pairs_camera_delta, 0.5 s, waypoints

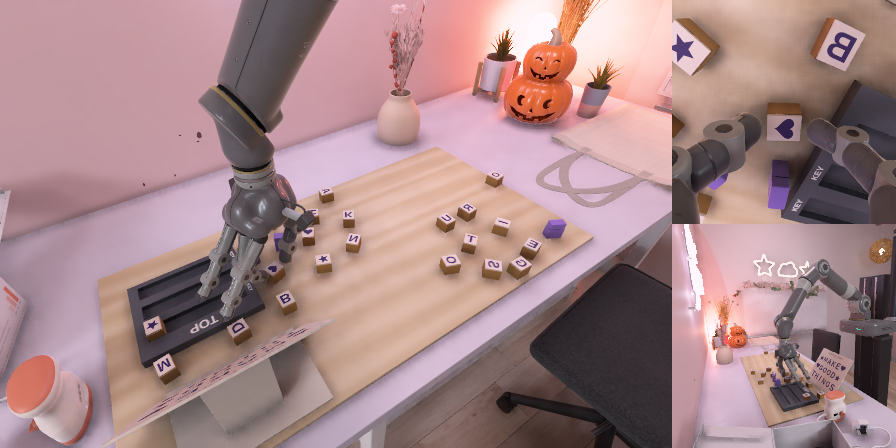R -111 68 626, 3 77 64, -62 51 -59, 33, tips 0 -29 176, 30 124 157, 0 27 178, -30 123 159. Base. Camera 510, -5 -75 -66

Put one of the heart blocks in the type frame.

position x=+0 y=+6 z=+5 rotation rx=-0.2 ry=-0.4 rz=+0.2 grip=-6 thumb thumb_x=+0 thumb_y=+5 thumb_z=+0 index index_x=+0 index_y=+0 index_z=+0 middle middle_x=+0 middle_y=-4 middle_z=+0 ring ring_x=+0 ring_y=+2 ring_z=-2 | base forward=+1 left=+0 turn_left=+0.1
